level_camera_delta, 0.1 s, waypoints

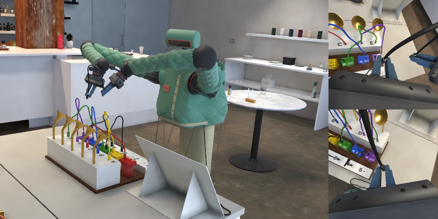R -423 464 2077, -30 81 -51, -95 -22 20, 12. L -314 419 1961, -70 70 -16, -35 -13 93, 13. Base. Camera 780, 2 25 97, 100 -6 0

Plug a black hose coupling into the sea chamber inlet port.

R499511494501500501488 L509508479504501504488 B500500501
